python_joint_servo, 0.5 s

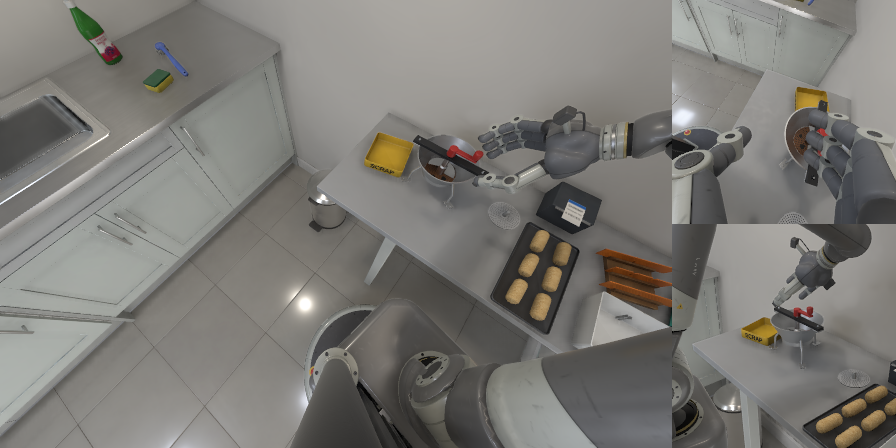R joints 6 14 13 105 17 91 -65, 494 239 1132, -21 70 -69, 90 41 14, 74, tips 0 -56 176, 30 41 178, 0 41 178, -30 41 178. Torso joints 729. Camera -19 202 1576, 29 32 -90, 74 -67 0
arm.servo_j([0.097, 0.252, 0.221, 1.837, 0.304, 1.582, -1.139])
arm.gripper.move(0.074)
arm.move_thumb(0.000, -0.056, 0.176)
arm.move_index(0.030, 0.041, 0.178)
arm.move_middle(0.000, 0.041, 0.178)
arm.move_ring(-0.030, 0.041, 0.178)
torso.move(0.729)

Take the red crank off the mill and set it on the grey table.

arm.servo_j([-0.056, 0.310, 0.240, 1.668, 0.082, 1.504, -0.935])
arm.gripper.move(0.049)
arm.move_thumb(0.000, -0.041, 0.176)
arm.move_index(0.030, 0.033, 0.178)
arm.move_middle(0.000, 0.033, 0.178)
arm.move_ring(-0.030, 0.033, 0.178)
